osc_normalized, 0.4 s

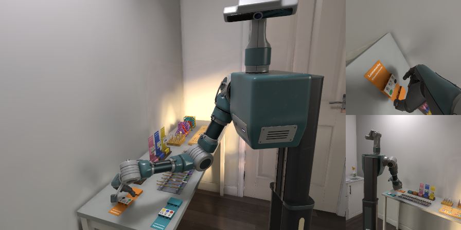R 545 -182 46, -23 -44 -87, 86 -51 3, 38, tips 15 10 124, 15 84 125, 6 43 74, -10 40 66, -22 39 60. Base. Camera 341 670 625, -3 -96 -26, -100 4 -5

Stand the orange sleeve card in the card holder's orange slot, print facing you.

[0.027, 0.037, -0.027, 0.004, 0.038, 0.026, 0.19, 0.000, 0.000, 0.000, 0.000, 0.000, 0.000, 0.000, 0.000, 0.000, 0.000, 0.000, 0.000, 0.000, 0.000, 0.000, 0.000, 0.000, 0.000]
